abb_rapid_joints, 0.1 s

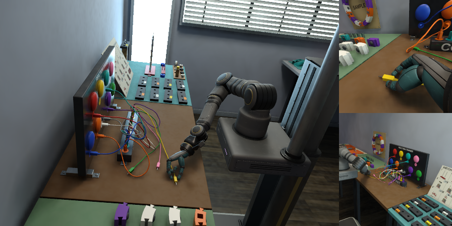R joints 80 97 45 133 -17 -15 -41, 364 143 10, -4 77 -64, 100 6 0, 8, tips 13 25 104, 13 54 105, 6 36 62. Torso joints 590. Base. Camera 488 941 734, -7 -88 -48, -99 2 12
MoveAbsJ [79.7,96.6,44.8,132.5,-16.8,-15.0,-41.0], vmax, fine, tool0;
g_MoveTo 7.9;
Set_thumb [13.5,24.7,104.3];
Set_index [13.0,54.3,105.3];
Set_middle [5.6,36.2,61.9];
Set_torso [589.8];
Set_base [0.0,0.0,0.0];

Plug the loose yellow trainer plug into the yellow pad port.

MoveAbsJ [79.6,96.8,44.7,132.5,-16.7,-15.2,-41.1], vmax, fine, tool0;
g_MoveTo 2.9;
Set_thumb [12.5,28.7,104.3];
Set_index [13.1,49.3,105.3];
Set_middle [5.6,36.2,61.4];
Set_base [0.0,-0.1,0.0];
